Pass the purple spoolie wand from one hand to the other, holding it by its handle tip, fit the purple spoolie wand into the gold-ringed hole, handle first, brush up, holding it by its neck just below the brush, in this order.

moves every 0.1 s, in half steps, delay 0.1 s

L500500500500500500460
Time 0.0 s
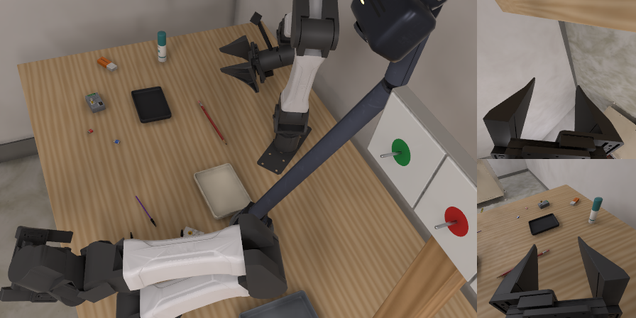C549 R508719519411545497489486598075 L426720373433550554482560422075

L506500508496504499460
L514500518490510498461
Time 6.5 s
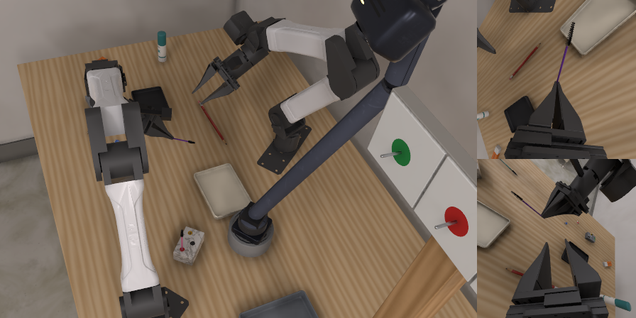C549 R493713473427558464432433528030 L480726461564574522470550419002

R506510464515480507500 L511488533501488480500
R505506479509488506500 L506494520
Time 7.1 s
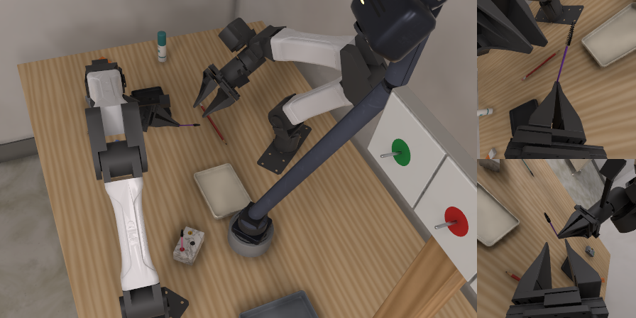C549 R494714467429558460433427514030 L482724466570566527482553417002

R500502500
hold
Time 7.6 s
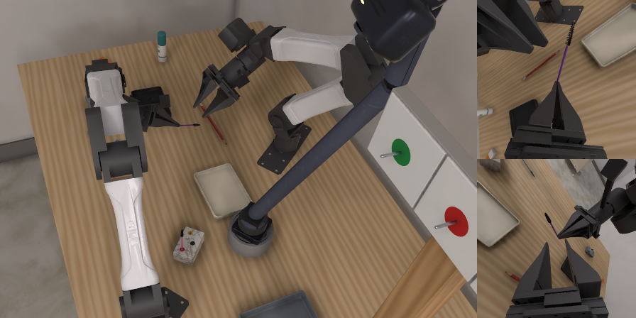C549 R494714466429558460433427514026 L482724466570566527482553417002

R487514475505498505500
R486514472505500507500
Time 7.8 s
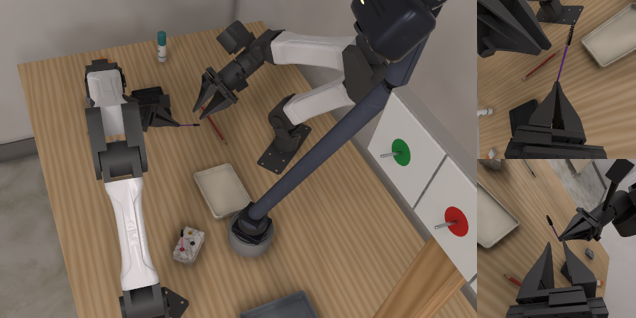C549 R493716464428557460434426512022 L482724466570566527482553417002

R486512472503500507500
R486510472501498504500
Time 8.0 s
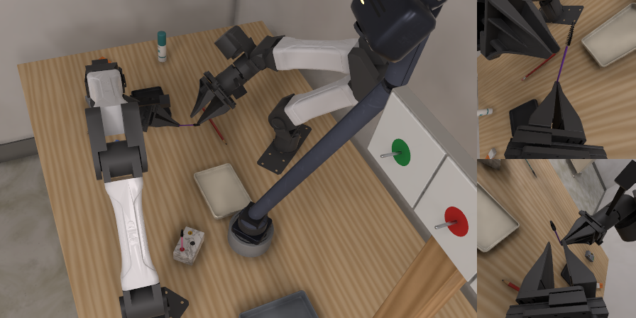C549 R492717462427556461436424511022 L482724466570566527482553417002

R488508479
R493506486502500502500
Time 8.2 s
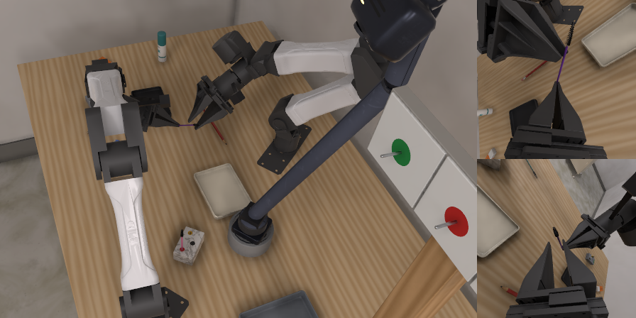C549 R490718459427555460437423510022 L482724466570566527482553417002

R495504493
hold
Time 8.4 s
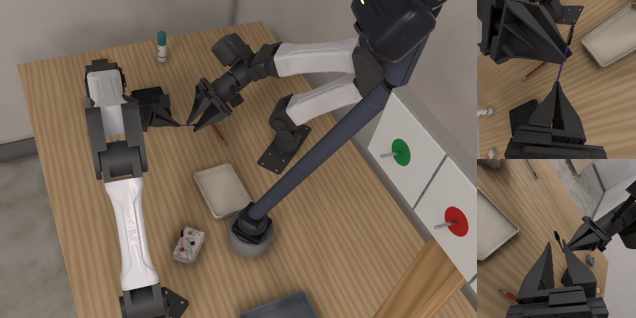C549 R490718458426555461437423509022 L482724466570566527482553417002

hold
hold
R498498500502502500500
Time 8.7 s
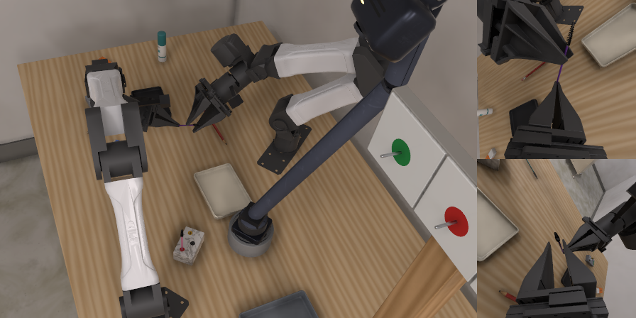C549 R489718458426555461438422509022 L482724466570566527482553417002

R497494497504502501500
R494490499503502503500
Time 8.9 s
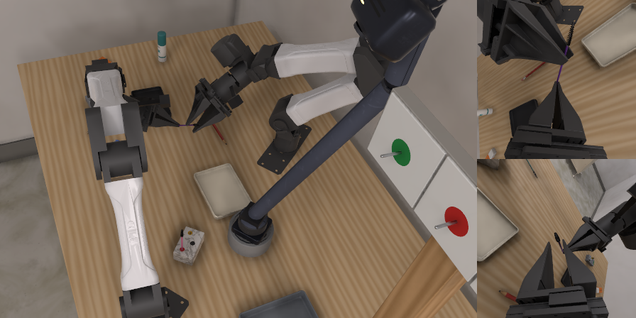C549 R489718458426555462438422509022 L482724466570566527482553417002

R492490498503504503500
R494492501
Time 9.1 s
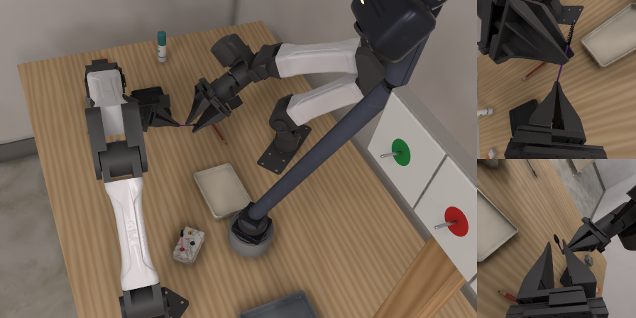C549 R489718457425555464438422508022 L482724466570566527482553417002

hold
R498494500502500502500
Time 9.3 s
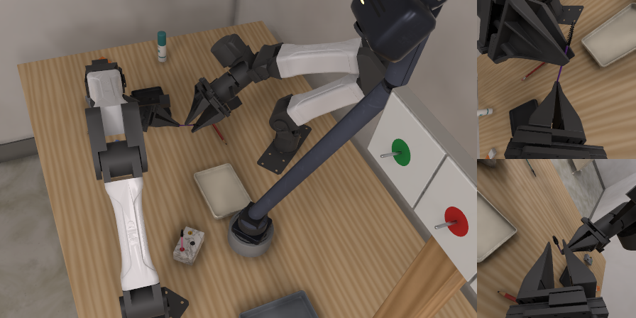C549 R488717458425555464438422509022 L482724466570566527482553417002

hold
hold
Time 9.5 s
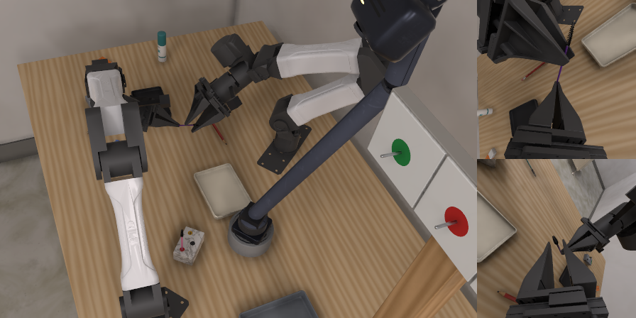C549 R489717457425555464438422508022 L482724466570566527482553417002

R498496502
R498496502500500502478
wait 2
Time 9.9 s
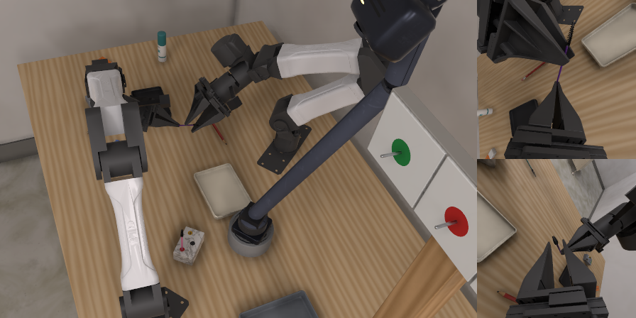C549 R488717457425555464439421508022 L482724466570566527482553417002

hold
hold
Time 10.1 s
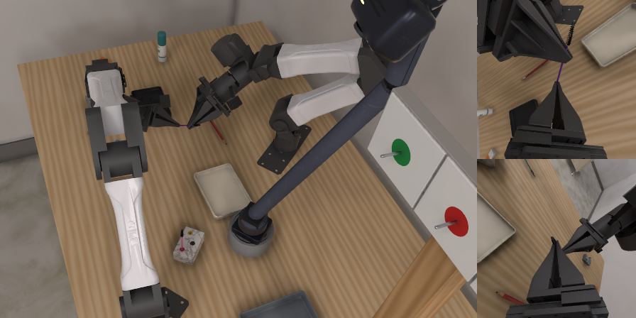C549 R488717457424555464439421508002 L482724466570566527482553417002

hold
L502500500500500498524
hold
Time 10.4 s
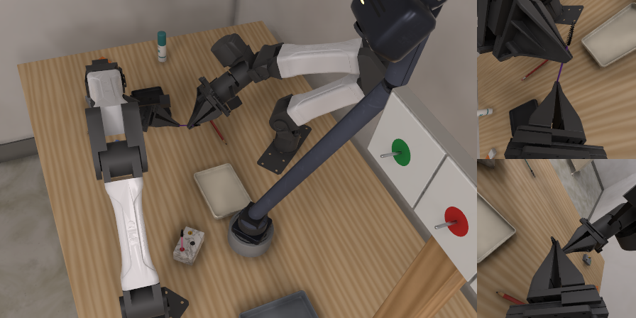C549 R488717457424555464439421508002 L482724466570566527482553417002

hold
L500500500498500500500
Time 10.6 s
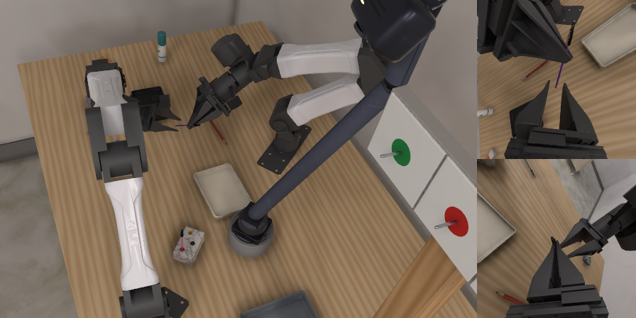C549 R488717457424555464439421508002 L483724466571565527482554417026

hold
hold
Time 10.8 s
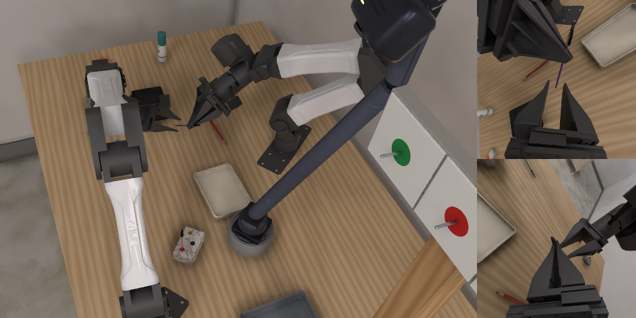C549 R488717457424555464439421508002 L483724466571565527482553417026

L498502502
L492500500
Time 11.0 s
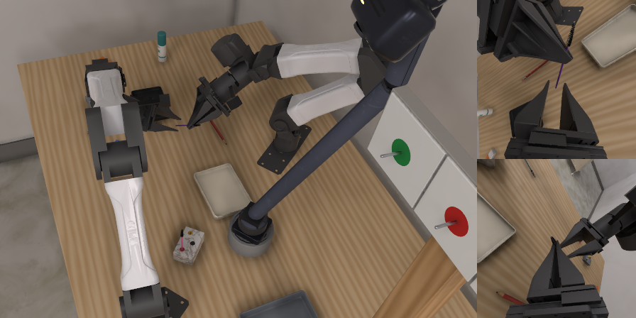C549 R488717457424555464439421508002 L482724466571565527482553417026

L479492503500498500500
L457482509502494498500
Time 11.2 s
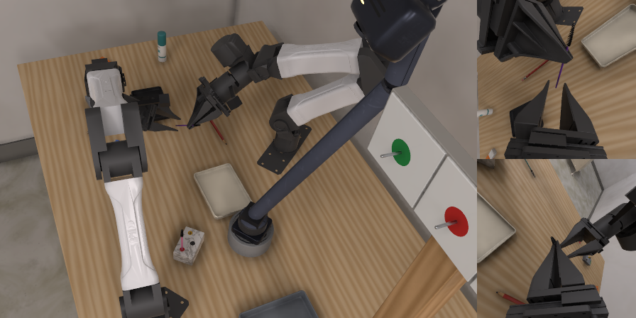C549 R488717457424555464439421508002 L482723466571565527482553417026

R500498492501496496500 L435472514505486497500
R501498478500490490500 L422466517507482495500
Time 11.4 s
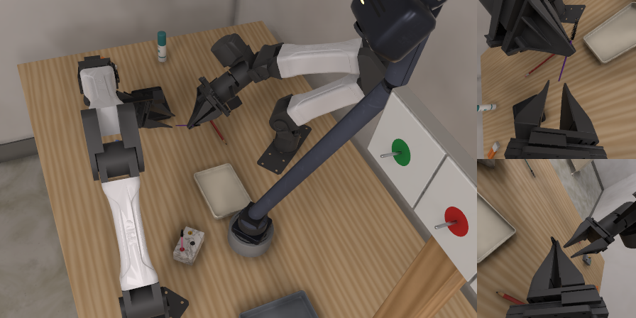C549 R488717457424555464439421508002 L477721467570565529485554417026

R503496462498484483500 L417460522509476496500
R506496446495478478500 L414458526510472494500
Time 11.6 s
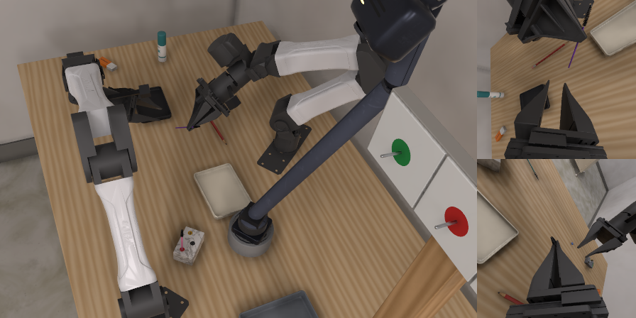C549 R488717455428558461435424506002 L469717469569563536491557418026

R508496436494476472500 L412456527510468492500
R508500436496474470500 L407450528514468493500
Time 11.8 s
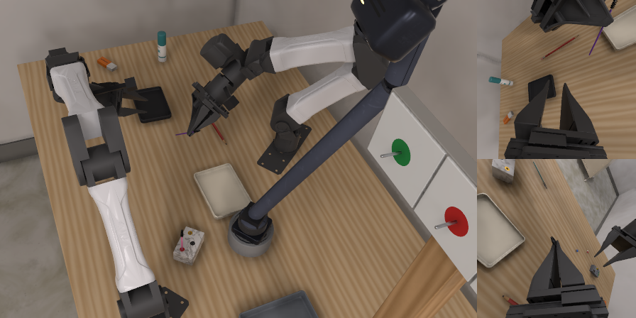C549 R489716449437562454429430502002 L460713472566560545501559419026

R510500437496474470500 L419454525512472494500
R508500436495474470500 L434460522511478496500
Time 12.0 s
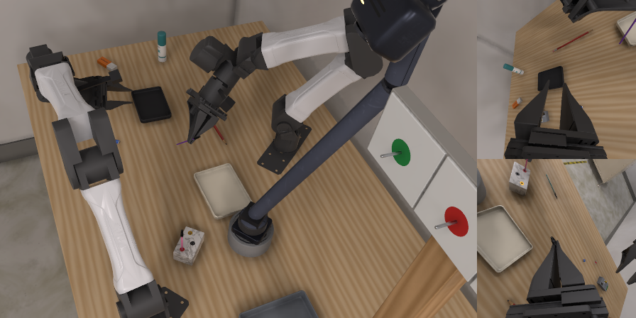C549 R490716442448567447423437496002 L452709475562557554511562422026

R509498434495474470500 L456472515507484497500
R509500434495474470500 L476488507
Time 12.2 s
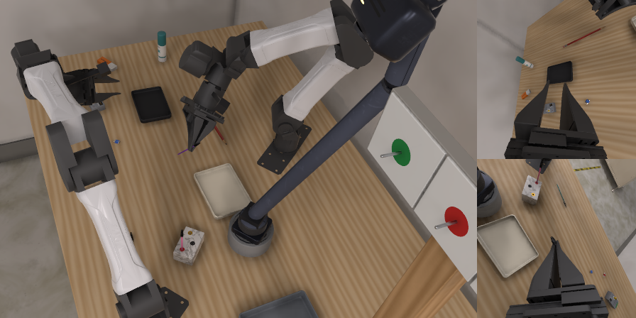C549 R490716436460570441417445490002 L446705477558555560517565425026

R511500435495472470500 L489498502
R512502437495474470500 L496498501502500500500
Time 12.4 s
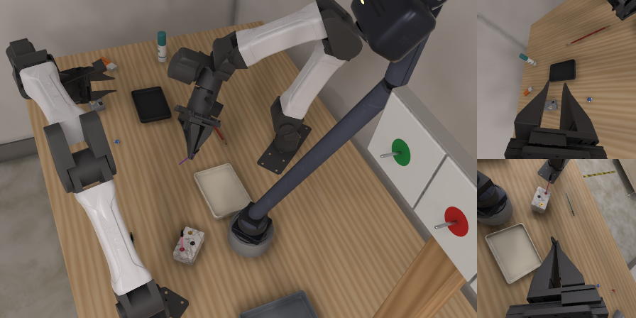C549 R491716429473572437413453483002 L444705477557554561519564426026

R513504435495474470500
R513506435495472470500
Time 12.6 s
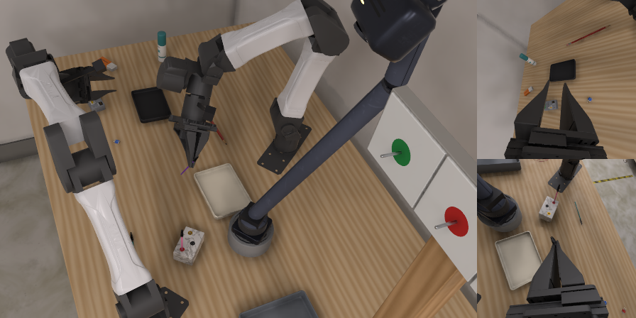C549 R492716423486573433411461476002 L444704477557554562519565426026

R511506435495472470500
R510506437495472470500
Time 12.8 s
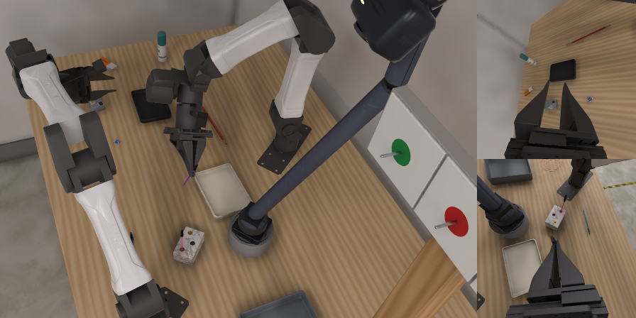C549 R493716417500572431410470468002 L444705477557554562519564426026

R510508437495472470500
R508510436496474470500
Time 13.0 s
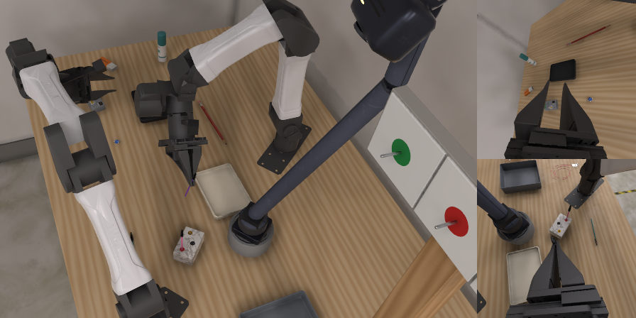C549 R494717410514570430411478460002 L444705477557554562519564426026

R509514441496476472500
R510516447495478476500
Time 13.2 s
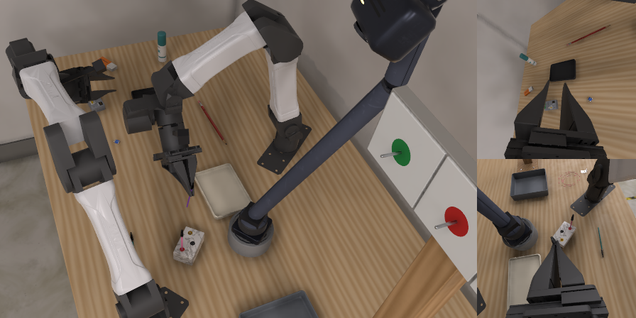C549 R495718404527567431413486453002 L444705477557554562519564426026

R511520461496482483500
R508520475498490489500
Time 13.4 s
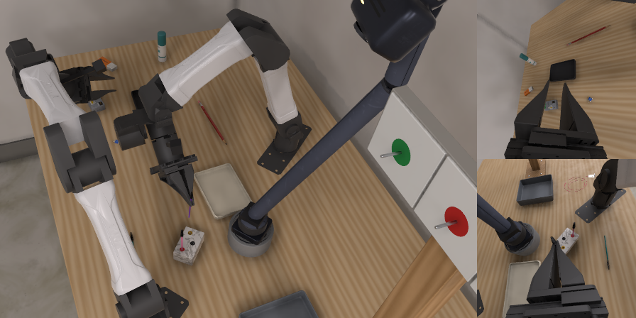C549 R496719400536564432416492447002 L444705477557554562519564426026

R505516489
hold
